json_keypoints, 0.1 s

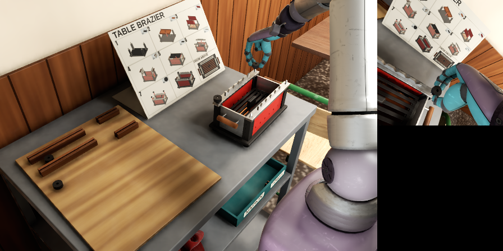R 529 -343 146, -1 1 -100, 100 10 -1, 18, tips 15 28 124, 24 62 126, 6 60 125, -10 43 56, -22 42 51. Base. Camera -28 526 738, 54 -53 -65, -71 -71 0
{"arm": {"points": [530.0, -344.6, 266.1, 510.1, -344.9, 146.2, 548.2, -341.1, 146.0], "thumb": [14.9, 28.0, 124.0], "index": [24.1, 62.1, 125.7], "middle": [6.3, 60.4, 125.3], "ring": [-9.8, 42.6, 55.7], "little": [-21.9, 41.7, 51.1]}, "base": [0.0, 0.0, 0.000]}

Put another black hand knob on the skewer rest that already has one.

{"arm": {"points": [530.2, -344.6, 260.5, 517.7, -344.1, 140.6, 541.1, -341.8, 140.4], "thumb": [16.6, 40.8, 120.4], "index": [22.7, 55.4, 123.7], "middle": [5.8, 55.9, 123.7], "ring": [-9.9, 42.8, 55.4], "little": [-21.5, 41.7, 51.2]}, "base": [0.0, -0.1, 0.000]}
